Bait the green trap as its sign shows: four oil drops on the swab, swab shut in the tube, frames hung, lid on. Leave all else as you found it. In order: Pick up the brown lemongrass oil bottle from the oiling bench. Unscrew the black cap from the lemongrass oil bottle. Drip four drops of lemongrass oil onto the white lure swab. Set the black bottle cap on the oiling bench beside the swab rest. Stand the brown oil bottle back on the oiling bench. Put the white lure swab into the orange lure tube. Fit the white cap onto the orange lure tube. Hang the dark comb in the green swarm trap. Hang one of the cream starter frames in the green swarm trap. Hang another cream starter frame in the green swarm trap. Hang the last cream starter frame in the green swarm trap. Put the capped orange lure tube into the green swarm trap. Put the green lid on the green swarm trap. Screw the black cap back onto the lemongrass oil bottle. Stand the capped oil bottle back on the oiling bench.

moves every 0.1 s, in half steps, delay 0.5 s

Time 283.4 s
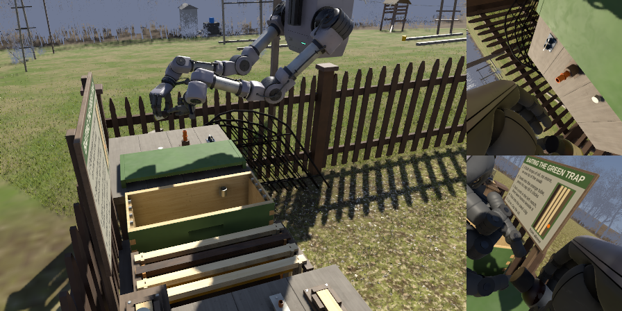C527 R420631605494594468457468416026t515524624i522565626m505566625r488543556l472540551e507593669 L434627600412537531455462419034t515478624i523428626m505429625r489460567l473463560e539602594

R498498498500498500500 L474508508t500498500i500503500m500502500l500499500
R496498497 L474508508t500495500i500505500m500505500
L483506507
L493504503t500496500i500505500m500505500
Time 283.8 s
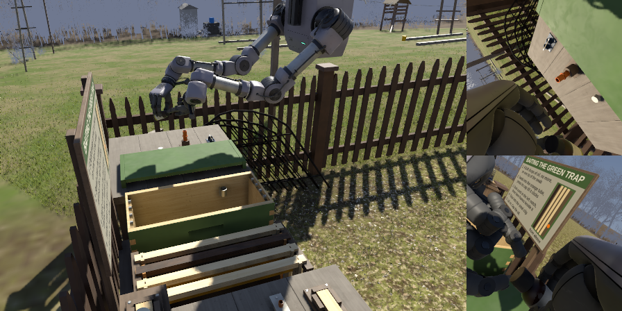C527 R420631605494594468457468416026t515524624i522565626m505566625r488543556l472540551e507593669 L434627600412537531455462419034t515477624i523429626m505429625r489460567l473463560e539602594

Lt500496500i499505500m500505500l500501500
Lt500496500i500505500m500505500
Lt500501500i499505500m500505500
Rt507539484m500482492l500501500 L498500500502500500500t500495499i500503499m500502499
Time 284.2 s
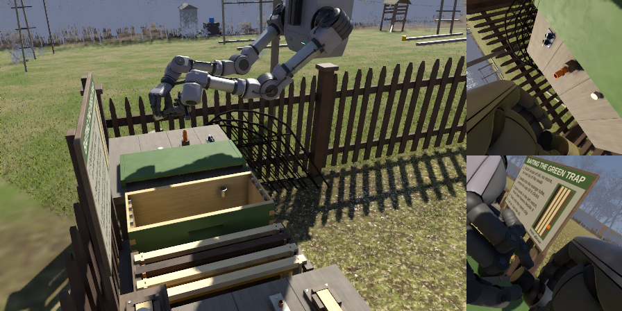C527 R419631605494594468457468415026t515524624i522565626m505566625r488543556l472540551e506592668 L429629601413538531455463419024t515473624i522433625m505433625r489460566l473462560e535597594

L498500500t502480493i499509497m500508496r500500498l500499498
Lt504465486i499515494m500514493r500500497l500500497
L500500502502498498500t505462481i499518492m500517491
R500500498498500502500 L500500502t504463482i498519492m500518491r500500497l500500498
